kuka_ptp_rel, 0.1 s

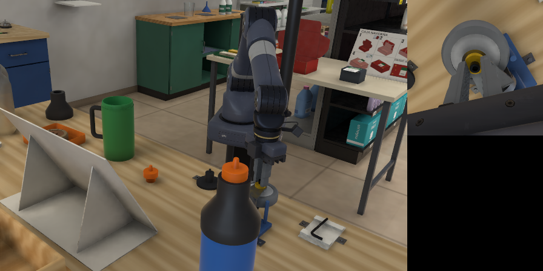R joints -17 54 55 0 72 -121, 621 172 912, 0 0 -100, 67 74 0, 18. Torso joints 478. Base. Camera 1564 264 1438, -88 -24 -40, -28 96 5

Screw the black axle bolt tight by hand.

PTP_REL {A1 -0.05, A2 -0.13, A3 0.25, A4 -0.13, A5 -0.33, A6 -11.77}
